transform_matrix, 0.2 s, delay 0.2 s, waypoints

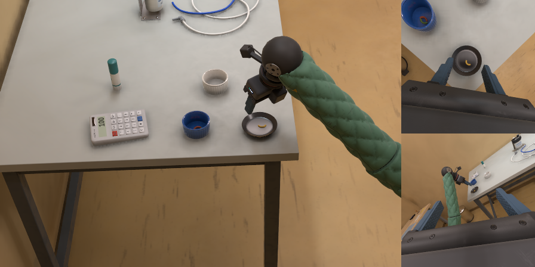R 597 -194 262, 68 72 -10, 64 -66 -40, 110. L 901 246 92, 35 -11 -93, -29 -96 0, 60. Camera 184 1204 1204, 49 -51 -71, -76 -65 -6
right matrix: 0.357 0.638 0.682 0.597 -0.214 -0.655 0.725 -0.194 0.909 -0.404 -0.097 0.262; gripper: 0.110
left matrix: 0.890 -0.293 0.350 0.901 -0.271 -0.956 -0.109 0.246 0.367 0.002 -0.930 0.092; gripper: 0.060

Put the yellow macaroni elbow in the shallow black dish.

right matrix: 0.357 0.639 0.682 0.598 -0.213 -0.655 0.725 -0.195 0.910 -0.404 -0.097 0.261
left matrix: 0.896 -0.297 0.330 0.894 -0.277 -0.955 -0.105 0.243 0.346 0.003 -0.938 0.098; gripper: 0.063
